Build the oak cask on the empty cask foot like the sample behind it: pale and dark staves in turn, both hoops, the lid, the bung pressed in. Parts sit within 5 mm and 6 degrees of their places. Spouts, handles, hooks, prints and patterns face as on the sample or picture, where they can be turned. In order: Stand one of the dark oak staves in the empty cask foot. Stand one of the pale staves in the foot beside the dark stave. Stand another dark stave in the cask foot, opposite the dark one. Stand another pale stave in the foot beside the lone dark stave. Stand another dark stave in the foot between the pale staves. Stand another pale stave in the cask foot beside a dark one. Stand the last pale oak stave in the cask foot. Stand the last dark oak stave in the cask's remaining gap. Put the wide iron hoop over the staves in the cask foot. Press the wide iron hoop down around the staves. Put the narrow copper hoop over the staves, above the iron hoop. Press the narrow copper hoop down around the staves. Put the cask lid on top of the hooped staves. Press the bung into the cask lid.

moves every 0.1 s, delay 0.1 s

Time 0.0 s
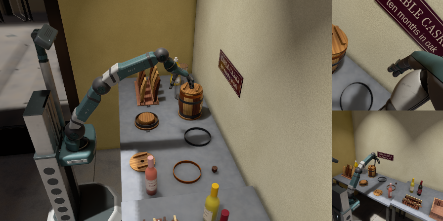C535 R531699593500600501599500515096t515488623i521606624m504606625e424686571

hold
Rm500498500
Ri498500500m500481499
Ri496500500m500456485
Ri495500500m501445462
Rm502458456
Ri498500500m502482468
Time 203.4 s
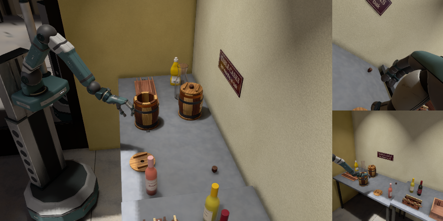C535 R456728561541590483583456466040t515519624i524574625m507574625e357626598

B510499452
B507500465
R500500501 B504500479
hold
R500499502
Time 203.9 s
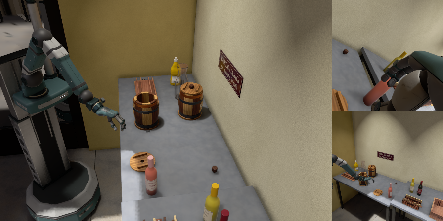C535 R448728534538590477576456453040t515519624i524574625m507574625e355626587

hold
hold
hold
R504494498505502499500t500490500i500510500m500510500
R509489496510505498500t500486500i500515500m500515500
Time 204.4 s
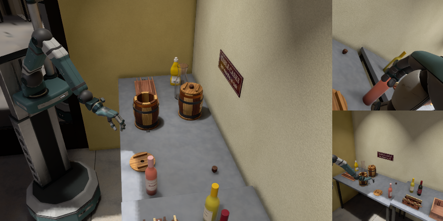C535 R448728534538590477576456453040t515519624i524574625m507574625e355626587

R515495493516509496500
R520508490520511494500t500493500
R525522489521513493500
R527533489521513493500
R527542489521514492500
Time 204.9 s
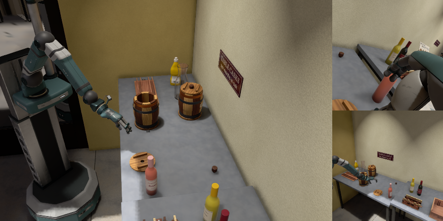C535 R457729531543590497564467430069t515505624i524589625m507589625e360631584

R526548489520514492500
R524552489517512493500
R522553490514511494500
R518549492512509495500
R514543494509507496500
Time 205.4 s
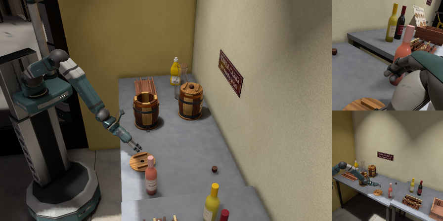C535 R471754527554583515542488410069t515505624i524589625m507589625e376652574

R510533495506505497500
R507524496504504498500
R503512497503502499500
R501504499
hold
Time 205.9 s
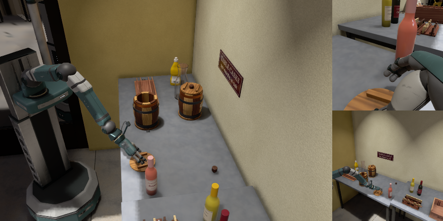C535 R477769525559578520534498406069t515505624i524589625m507589625e382666571

hold
hold
hold
R499499499
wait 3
R502507495500500500500
R504514491500501500500
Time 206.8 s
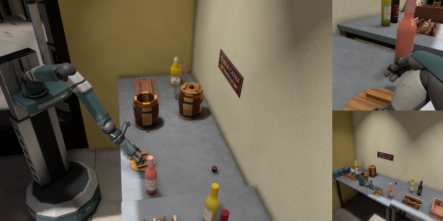C535 R477769524559578520534498406069t515505624i524589625m507589625e382666571

R505519489
R505520490
R503520494
R501519498
R500517499
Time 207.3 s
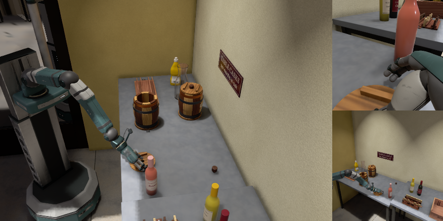C535 R479779520559578519533498406069t515505624i524589625m507589625e384676568

R499515500
R500509499
hold
R499501500
Rt499507500i500494500m500495500
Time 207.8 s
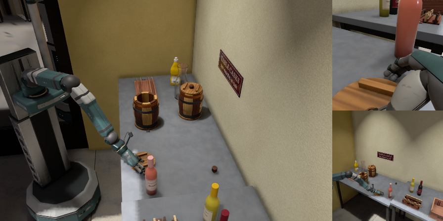C535 R479784520559578519533498406069t516505624i524589625m507589625e385681568

hold
Ri500494500m500495500
Rt499501500i500499500m500499500
Rt499504500i499498500m500499500
Rt500509500i499496500m500497500
Rt500511499i499495500m500496499
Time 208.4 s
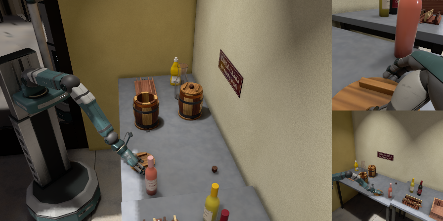C535 R479785520559578519533498406058t516510624i524583625m507584625e385681568

hold
Rt500511499i500494500m500494499
Rm500493499
hold
Rt501510499
R503500501498496505500
R505499501496491511500
R507499502494489514500
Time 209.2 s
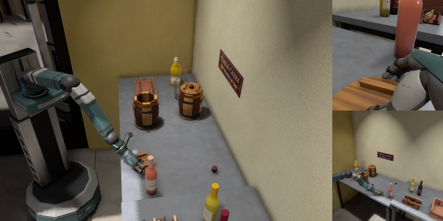C535 R479784520557580519535497406055t516512624i525582625m506584625e385681568

R507500502494488513500
R507500502494487513500
R507501503493487512500t501509500
R507502504493487511500m500494500
R506502504493486510500
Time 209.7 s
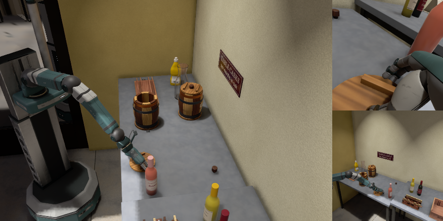C535 R482784521533593518555497417055t516512624i525582625m506584625e386683569

R506502505493486510500t501510499i499495500m500495499
R506503506492485510500
R506503506492485509500
R505504506492485508500
R505504507492485507500
